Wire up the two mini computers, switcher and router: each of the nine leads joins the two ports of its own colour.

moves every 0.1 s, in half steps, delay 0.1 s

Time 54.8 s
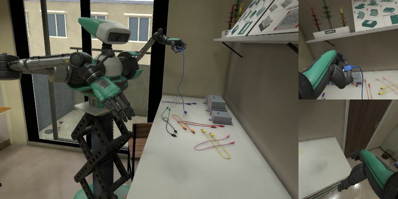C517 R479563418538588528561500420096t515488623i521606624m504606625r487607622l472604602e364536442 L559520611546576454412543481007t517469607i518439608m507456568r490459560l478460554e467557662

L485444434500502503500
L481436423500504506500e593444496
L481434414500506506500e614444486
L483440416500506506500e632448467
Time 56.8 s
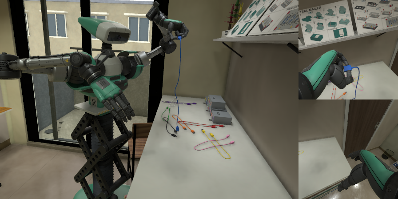C517 R479563418538588528560500420096t515488623i521606624m504606625r487607622l472604602e364535442 L540502514524584452404526498007t517469607i518439608m507456568r490459560l478460554e533510608

L493564417500506506500e515508443
L493570422502506504500e514512447
L496576428502506504500e512518451
L496582434500506506500e512524454
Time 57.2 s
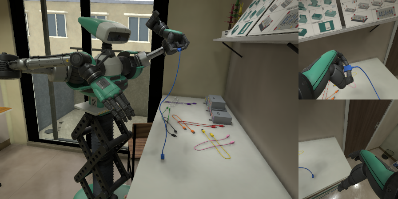C517 R479563418538588528560500420096t515488623i521606624m504606625r487607622l472604602e364535442 L539517496519586452403523502007t517469607i518439608m507456568r490459560l478460554e536511595

L498586438500506506500t501499499e514528458
L498590446502504504500e513530463
L500594453502504504500e511534464
L498598460500506506500e512538473
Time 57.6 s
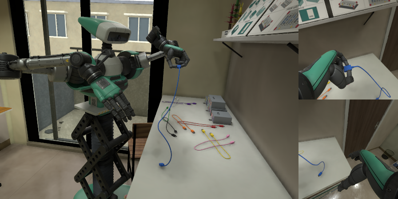C517 R479563418538588528560500420096t515488623i521606624m504606625r487607622l472604602e364535442 L538536484514587453402519505007t518469606i518439608m507456568r490459560l478460554e539517585

L499598469500506506500e513546480
L499602477503504506500e515556481
L501606484503504506500e514554491
L501604490502506504500e511548500
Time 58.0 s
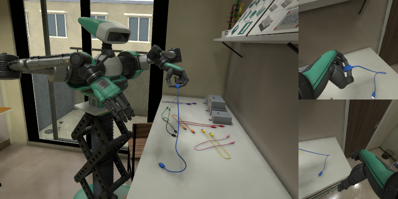C517 R479563418538588528561500420096t515488623i521606624m504606625r487607622l472604602e364535442 L538558477509588454402515509007t518469606i518439608m507456568r490459560l478460554e542527580

L501606499502506504500e507546504
L502604504502504504500e509548508
L503604508503504506500e508546512
L502606513503506506500e505546513
